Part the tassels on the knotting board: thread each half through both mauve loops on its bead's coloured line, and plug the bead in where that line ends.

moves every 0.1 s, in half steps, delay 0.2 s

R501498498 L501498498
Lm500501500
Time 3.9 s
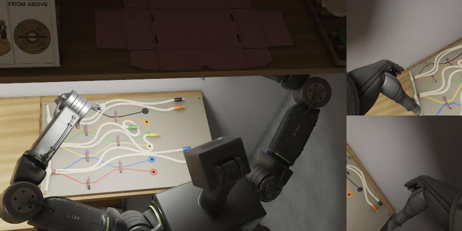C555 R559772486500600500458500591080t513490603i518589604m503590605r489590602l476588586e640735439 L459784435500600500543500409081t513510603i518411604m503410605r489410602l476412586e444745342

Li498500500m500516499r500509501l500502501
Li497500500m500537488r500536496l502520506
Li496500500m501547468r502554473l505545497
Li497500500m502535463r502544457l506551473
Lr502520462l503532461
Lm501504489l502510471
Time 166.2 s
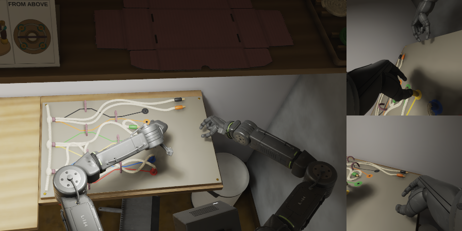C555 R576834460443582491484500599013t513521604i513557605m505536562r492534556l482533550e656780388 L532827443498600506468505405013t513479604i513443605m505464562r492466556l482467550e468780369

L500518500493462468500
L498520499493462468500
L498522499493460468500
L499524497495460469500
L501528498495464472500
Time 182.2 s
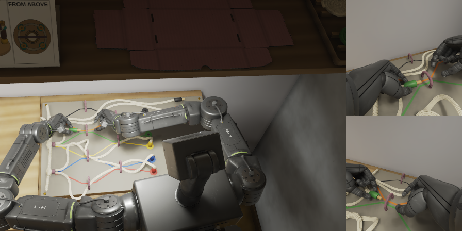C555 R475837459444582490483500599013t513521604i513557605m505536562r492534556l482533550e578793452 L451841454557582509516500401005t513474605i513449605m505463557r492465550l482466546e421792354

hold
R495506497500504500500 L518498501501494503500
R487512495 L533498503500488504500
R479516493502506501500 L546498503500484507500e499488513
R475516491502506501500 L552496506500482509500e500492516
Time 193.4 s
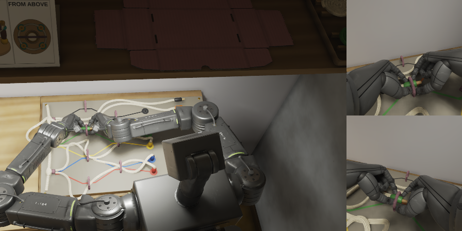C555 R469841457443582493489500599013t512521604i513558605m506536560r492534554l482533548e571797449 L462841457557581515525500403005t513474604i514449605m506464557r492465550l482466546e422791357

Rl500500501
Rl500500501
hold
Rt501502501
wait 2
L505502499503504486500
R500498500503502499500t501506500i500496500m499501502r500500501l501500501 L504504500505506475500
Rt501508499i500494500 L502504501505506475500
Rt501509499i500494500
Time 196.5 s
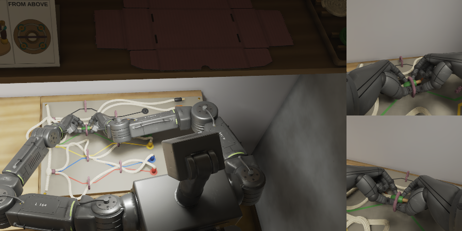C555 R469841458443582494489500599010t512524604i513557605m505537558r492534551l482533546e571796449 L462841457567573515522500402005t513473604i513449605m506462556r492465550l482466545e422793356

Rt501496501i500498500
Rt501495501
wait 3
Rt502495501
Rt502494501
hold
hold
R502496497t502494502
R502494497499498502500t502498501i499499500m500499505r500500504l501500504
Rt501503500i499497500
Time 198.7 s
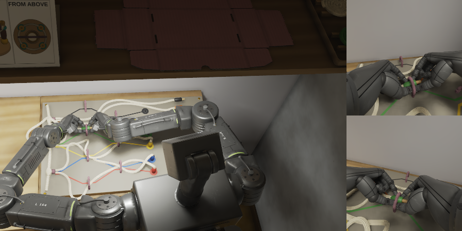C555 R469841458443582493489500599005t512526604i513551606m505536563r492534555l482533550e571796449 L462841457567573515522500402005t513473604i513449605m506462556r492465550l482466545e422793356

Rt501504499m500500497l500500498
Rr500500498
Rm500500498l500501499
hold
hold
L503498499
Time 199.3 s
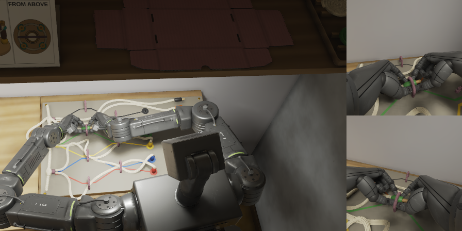C555 R469841458443582493489500599004t512527604i513551606m505536558r492534551l482534547e571796449 L462841457567573515522500402005t513473604i513449605m506463556r492465550l482466545e422793356

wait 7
Lt500496499i500504499
L505498499t500499500i500501500
Lt500501500i500499500
L507498500t500501500i500498500
Lt501502500i500497500
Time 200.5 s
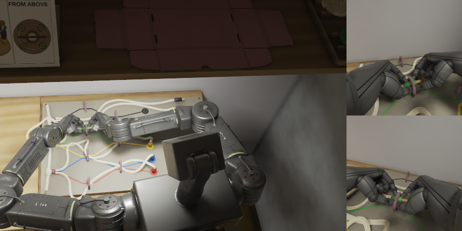C555 R469841458443582493489500599004t512527604i513551606m505536558r492534551l482534547e571796449 L462841457567573515522500402005t513474604i513449605m506463556r492465550l482466545e422793356

Lt501503500i500497500
Lt501504500i500495500
Lt501505500
Rt501506498i500494498m500500499r500501499l500500499 Lt501506501i500494501
Ri501494498 Li500494501
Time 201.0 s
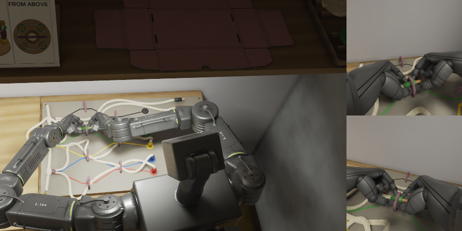C555 R469841458443582493489500599004t512527604i513551606m505536558r492534551l482534547e571796449 L462841457567573515522500402007t512475603i513448604m506463556r492465550l482466545e422793356

Rt502505499i501495498 Lt502506501i500495501
Ri501496499 Lt503506501i499500500
R506498497t501504499 L502496497499500502500i500502500
R523498500499500506500 L494482494498500503500t504506501
R542498503498500515500t501505499 L492464493498502508500t504507501
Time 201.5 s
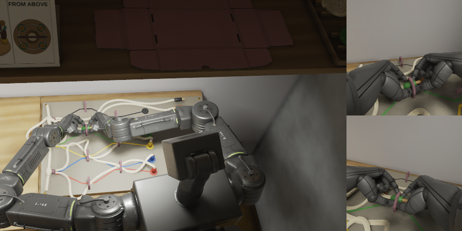C555 R469841458443582493489500599004t512527604i513551605m505536557r492535550l482534546e571796449 L463841457567573515522500402011t512476603i513443605m506463556r492465550l482466545e422793356

R559498506498498520500 L505446496497508517500t504506501
R567496508498498520500 L527440501497510526500t500499500i500499500m500500502r500500501l500500501
R568492509498498515500e580508513 L558452508497510521500t498496500r500500502l500500502
R568488509499498511500e572498511 L581472512498506515500r499500503l500500503
R562486508e566490510 L585490512499502506500t498498500m500500502r500500502
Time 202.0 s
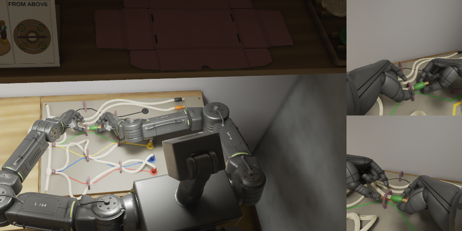C555 R479840459434575492488500599004t513527604i513552606m505536557r492535550l482534546e585800452 L465833457559580511518500402015t514481604i513443605m506463557r492465550l482466546e421789358

R553486507 L577502510501498503500r500500502
R535488504499500502500 L559516506500496500500m500500502l500500501
L542526503500494500500r500500501l500500501
L531532502500492500500m500500502r500500501
L522530501500492500500l501500501
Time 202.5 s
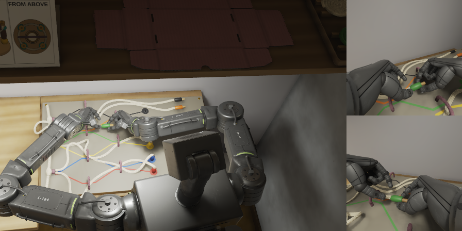C555 R488838460432573491487500599004t513527604i513552606m505536557r492535550l482534546e595798453 L478834459556582511518500402013t513479604i513443605m506463559r492465553l481466548e423791365

L516520500m500500502r500501501
hold
hold
Lt500497500i500503500m499501501r500501501l500501501
Lt500495500i500504500
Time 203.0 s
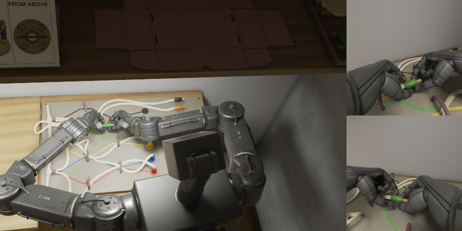C555 R488838460432573491487500599004t513527604i513552606m505536557r492535550l482534546e595798453 L481838460556582512522500402013t513479604i513443605m506463562r492466555l482467549e424794366

Li500504500m500500501
Lt500496500i500505500
Lt500496500i500505500
Lt500501500i500505500
Lt500496499i500504499m500500499l500500499
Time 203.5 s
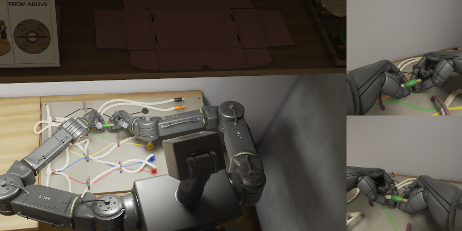C555 R488838460432573491487500599004t513527604i513552606m505536557r492535550l482534546e595798453 L481838460556582512522500402006t513474605i513448606m505463563r492466555l482468550e424794366

Lt501493498i501505498m500500497r500500498l501500498
hold
Lt500491498i501506498m500500497r500500497l501500498
Lt500492498m500500497l500500498
Li501507498r500500498
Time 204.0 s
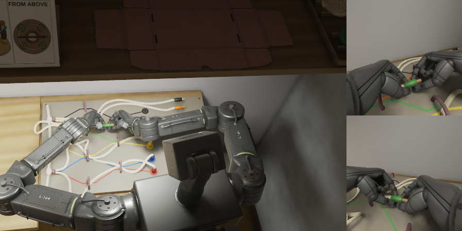C555 R488838460432573491487500599004t513527604i513552606m505536557r492535550l482534546e595798453 L481838460556582512522500402005t513473604i513449605m506463560r492466553l483468548e424794366

Lm500500497r500500498l500499498
hold
Rt499504499
Rt500502499i500498499
Rt501500500i500501500 Lr500499499l500499499
Rt500499500
Rt500498500i500502500
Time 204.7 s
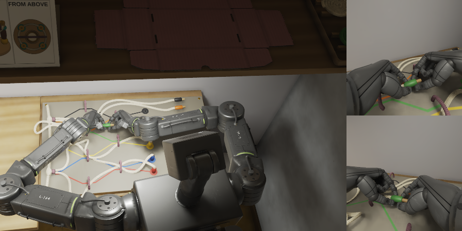C555 R488838460432573491487500599005t512527604i513552606m505536557r492535550l482534546e595798453 L481838460556582512522500402005t512473604i513449605m506463556r492466551l482466546e424794366

Rt500497500i500502500
Rt500496500i500503500
Rt500497500i499504500m500500502r500500501l500500501
Rm500499503r500499502l501499502
Ri499501500r500499504l501499502
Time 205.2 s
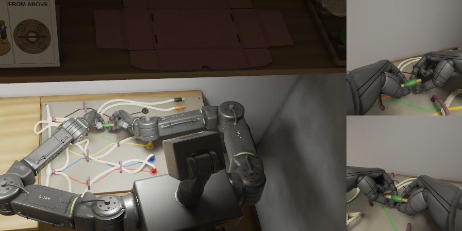C555 R488838460432573491487500599011t513522604i513556606m505536557r492535551l482534546e595798453 L481838460556582512522500402004t512473604i513449605m506463556r492466550l482466545e424794366

Rm500500502r500499503l501499502
Rm500500502
Rr500500502l500500501
R512490500m500501501l500500501
R525476500m500501501
R544470488500500496500
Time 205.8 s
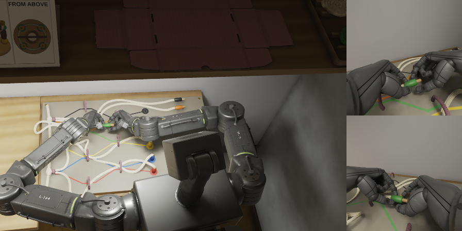C555 R488837460432573491487500599012t513522604i512557606m505536561r492534555l482532549e595798453 L481838460556582512522500402004t512473604i513449605m506463556r492466550l482466545e424794366

R563470467502498488500e540468507
R570484446504494481500e536470505 L503500486501498503500
R571502432504494477500e530476503 L505504466500496509500
R551520439502494480500 L507508447499494513500
R522536457501498487500 L511510433497494517500
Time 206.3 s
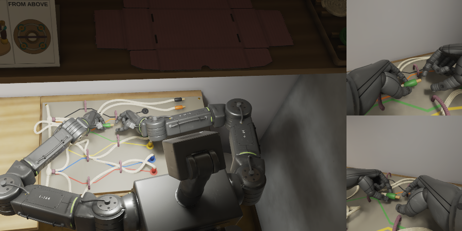C555 R499833454438578491486500599012t513522604i512557606m505536562r492534556l482532550e602793455 L481838458555583513523500403004t512473604i513449605m506463556r492466550l482466545e423794365

R499540478500504493500 L518510436497494517500
R484538488499508497500 L529508450497496514500
R483526493501508498500 L540506470497498510500
L549504487
L552502498e510514535
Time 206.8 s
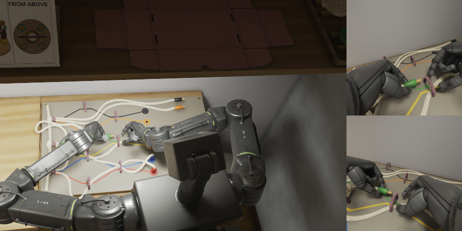C555 R501840449443582492487500599012t513522604i512557606m505536562r492534556l482532550e599797454 L484840447546588513526501403004t512473604i513449605m506463556r492466550l482466545e423795360

L549502503t502493498
R501500498 L539500504
hold
hold
Ri500498499
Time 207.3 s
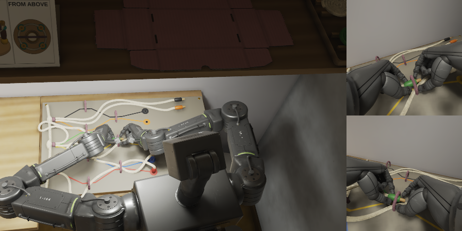C555 R500841449443582494489500599012t512522604i512557606m505536562r492534556l482532550e598798454 L493841447545588513526501403004t513473604i513449605m506463556r492466550l482466545e425797367

Rt501505500i501493500 Lt502494499i501506499
Ri501494500 Lt502495499l500500501
Ri500495500 Lm500500501
Rt501505500i500494500 Lr500500501
Rt500501500i500497499 Ll500501501
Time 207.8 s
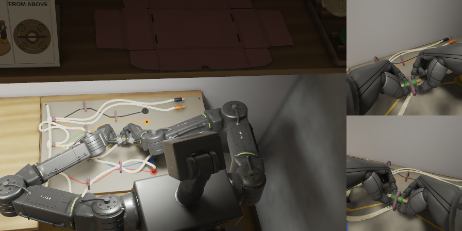C555 R500841449443582494489500599007t512525604i513552606m505536562r492534556l482532550e598798454 L493841447545588513526501403004t512473604i513448606m506463556r492465550l482466545e425798367

Rt501505499i501493498m500500499r500500499l500501499
Rm500500497r500500497l500501498
Rt501507498i501492498
Rm500500497l500500498
Rm500500497r500500498l500500498
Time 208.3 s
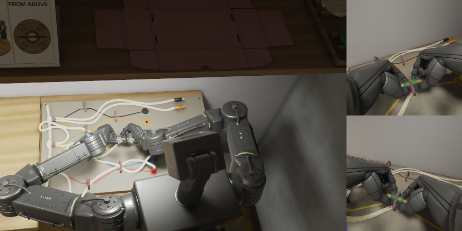C555 R500841449443582494489500599005t512526605i513550606m505537560r492534554l482533548e598798454 L493841447545588513526501403004t512473604i513448606m506463557r492466551l482467546e425798367

Rr500500498
hold
Lt501497499i500504498
Rm500500499r500501499l500501499 Lt500499500i500501500
Lt500501500i500499500
Lt500501500i500499500
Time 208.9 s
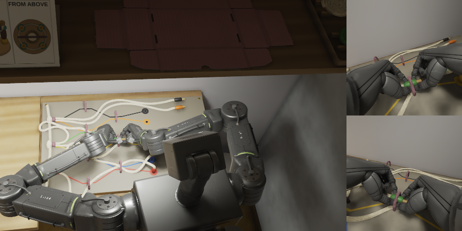C555 R500841449443582494489500599005t513526604i513550606m505537557r492534551l482533546e598798454 L493841447545588513526501403005t512473604i513448606m506463557r492466551l482467546e425798367

Lt501502500i500498500
Lt501503500i500497500
Lt501506500i500495500m500500501r500500501l500500501
Lt501507500m500501503r500500502
Lt502507500i500498499r500501503l500500501
Lm500501503l500500501
